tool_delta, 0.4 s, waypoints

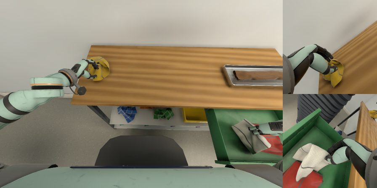R 526 524 78, 27 96 -6, -94 28 19, 0, tips 13 35 103, 18 48 104, 4 48 104. L -208 393 326, 29 87 39, -10 43 -90, 24, tips 13 -21 104, 18 -57 105, 3 -58 105. Base. Head 0 55. Camera 1356, 0 88 47, 100 0 0

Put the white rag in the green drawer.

R508562537496498490500t502510496i499493497m500497499 L500500500500500500499t500500500i500500500m500500500 B500500500 E500500
